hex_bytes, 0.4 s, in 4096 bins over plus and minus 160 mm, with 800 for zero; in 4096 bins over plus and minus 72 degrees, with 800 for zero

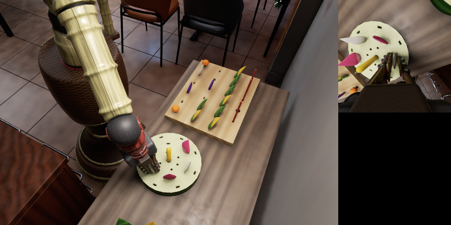R -70 758 342, 15 98 8, -83 17 -52, 18. Base. Camera 1640, -1 80 60, 100 1 0

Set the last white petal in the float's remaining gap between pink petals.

8028047A2800800800DD7800800800
